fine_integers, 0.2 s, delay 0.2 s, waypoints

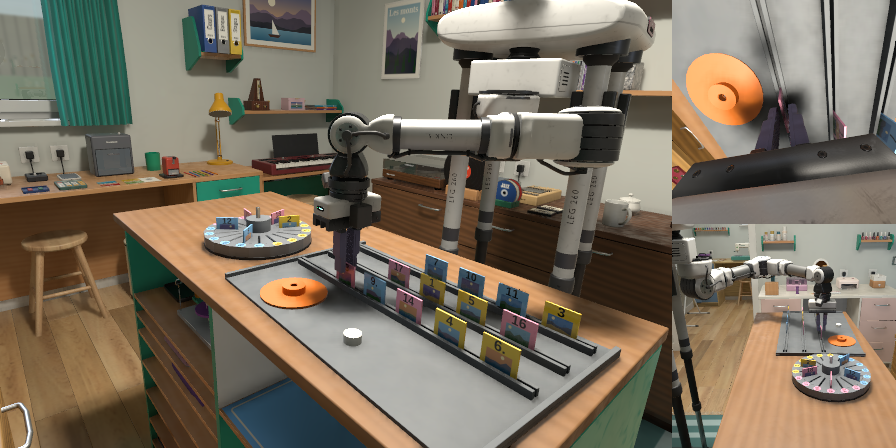R 733 -78 54, 0 -1 -100, -97 24 0, 14. Base. Camera 1288 346 336, -74 -60 -29, -63 77 2
73306,-7844,5390,19355,-24712,122,1381,0,0,0

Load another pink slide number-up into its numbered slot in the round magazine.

73319,-7836,5416,19358,-24713,126,0,-7,6,0
